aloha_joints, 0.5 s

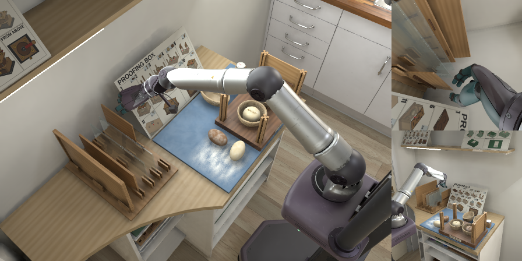R joints -11 56 1 58 -123 -30 54, 795 229 240, 63 -5 -77, 13 99 5, 22, tips 15 28 125, 24 65 125, 6 65 125, -10 40 66, -22 39 59. Torso joints 813. Base. Camera 37 675 1283, 39 -42 -82, -74 -67 -1
[-0.190, 0.974, 0.026, 1.010, -2.142, -0.516, 0.943, 0.23, 0.015, 0.028, 0.125, 0.024, 0.065, 0.125, 0.006, 0.065, 0.125, -0.010, 0.040, 0.066, -0.022, 0.039, 0.059, 0.813, 0.000, 0.000, 0.000]

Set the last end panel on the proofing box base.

[-0.212, 1.206, -0.008, 0.668, -2.221, -0.721, 0.934, 0.23, 0.015, 0.028, 0.125, 0.024, 0.065, 0.125, 0.006, 0.065, 0.125, -0.010, 0.040, 0.066, -0.021, 0.039, 0.060, 0.813, 0.000, 0.000, 0.000]
